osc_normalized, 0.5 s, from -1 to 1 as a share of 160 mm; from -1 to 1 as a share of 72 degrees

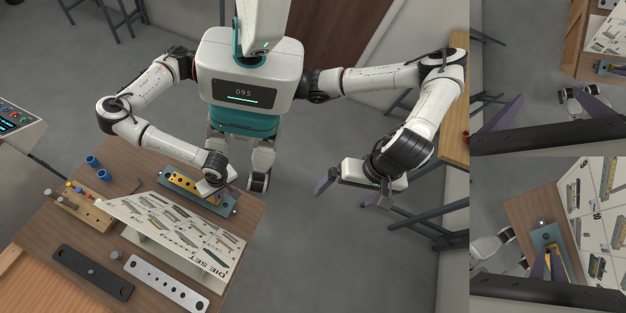R 402 -29 68, 0 1 -100, 72 -70 0, 12. L 407 330 298, 0 0 -100, 0 -100 0, 128. Base. Camera 678 58 910, -47 -6 -88, -19 98 4

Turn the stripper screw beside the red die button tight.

[-0.001, 0.005, -0.001, -0.003, 0.000, -0.814, 1.00, 0.000, 0.000, 0.000, 0.000, 0.000, 0.000, -1.00, 0.000, 0.000, 0.000]
